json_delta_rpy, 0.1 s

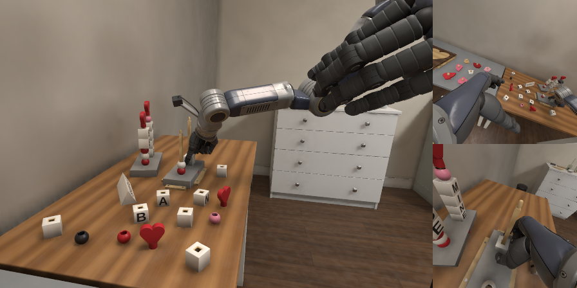R 582 -389 46, 38 -15 -91, -36 -93 0, 27, tips 15 17 124, 15 76 126, 6 43 74, -10 42 64, -22 40 58. L 445 160 320, 8 -80 -59, -99 -15 6, 96, tips 15 12 123, 21 -106 124, 4 -106 125, -13 -107 122, -28 -104 102. Base. Camera 644 400 321, -17 -94 -28, -98 17 2

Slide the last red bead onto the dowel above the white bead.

{"right": {"position": {"x": -3.3, "y": 1.3, "z": 3.0}}}
